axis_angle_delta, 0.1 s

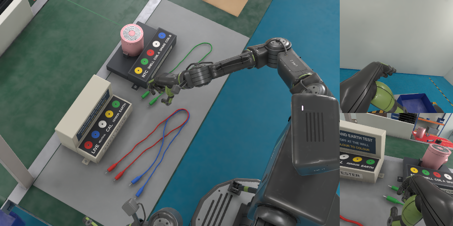R 536 -170 35, 11 40 -91, 96 -29 -1, 19, tips 17 23 107, 17 69 108, 6 44 75, -10 40 66, -22 39 60. L 453 444 464, 86 5 -52, 1 -100 -8, 96, tips 15 12 123, 21 -106 124, 4 -106 125, -13 -107 122, -28 -104 102. Base. Camera 216 529 1546, 15 -40 -90, -90 -42 3

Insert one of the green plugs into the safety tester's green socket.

right position: 0.0 -0.1 0.1; rotation: -0.26 -0.81 -0.53 0.2; gripper: 1.3; thumb: 0.0 0.1 0.0; index: 0.0 -0.3 -0.1; middle: 0.0 0.0 -0.1; ring: 0.0 0.0 0.1; little: 0.1 0.0 0.0
left position: 0.0 0.0 0.0; rotation: 0.56 -0.83 0.01 0.1
base: 0.0 0.0 0.0
